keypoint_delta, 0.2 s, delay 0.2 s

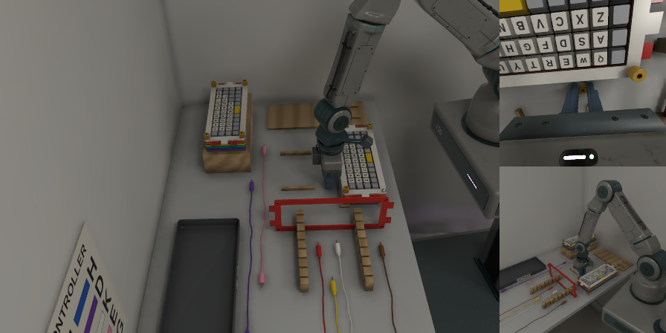R 143 964 965, 0 100 1, -3 1 -100, 14. Base. Camera 980, -5 68 73, 100 7 0

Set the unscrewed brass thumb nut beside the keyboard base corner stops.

R501503500500500512500500488 B500500500
